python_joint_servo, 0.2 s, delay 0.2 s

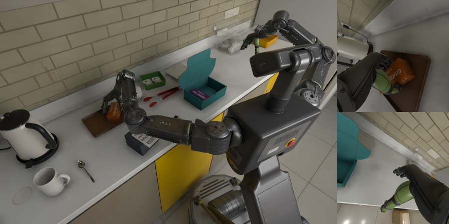R joints 114 63 -73 108 -94 97 -135, 449 -287 249, 0 0 -100, 100 0 0, 96, tips 15 -12 123, 21 106 124, 4 106 125, -13 107 122, -28 104 102. L joints 85 50 -77 63 44 -99 69, 561 515 34, -22 9 -97, -39 -92 0, 53, tips 16 -10 125, 21 -77 125, 4 -78 126, -13 -77 122, -28 -90 109. Torso joints 365. Base. Camera -271 534 747, 66 -28 -69, -41 -91 -3
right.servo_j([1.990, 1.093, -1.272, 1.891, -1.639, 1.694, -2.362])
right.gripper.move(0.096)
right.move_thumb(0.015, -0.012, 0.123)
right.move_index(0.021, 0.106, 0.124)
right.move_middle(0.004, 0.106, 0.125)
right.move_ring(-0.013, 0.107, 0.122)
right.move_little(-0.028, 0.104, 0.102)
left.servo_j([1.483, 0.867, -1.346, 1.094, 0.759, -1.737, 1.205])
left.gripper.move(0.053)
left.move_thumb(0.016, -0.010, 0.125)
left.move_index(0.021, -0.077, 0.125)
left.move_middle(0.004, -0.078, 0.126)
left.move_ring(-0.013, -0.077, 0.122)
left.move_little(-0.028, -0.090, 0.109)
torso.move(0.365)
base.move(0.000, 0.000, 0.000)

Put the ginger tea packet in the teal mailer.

left.gripper.move(0.035)
left.move_thumb(0.016, -0.024, 0.124)
left.move_index(0.021, -0.071, 0.124)
left.move_middle(0.004, -0.074, 0.124)
left.move_ring(-0.012, -0.076, 0.122)
left.move_little(-0.027, -0.090, 0.109)
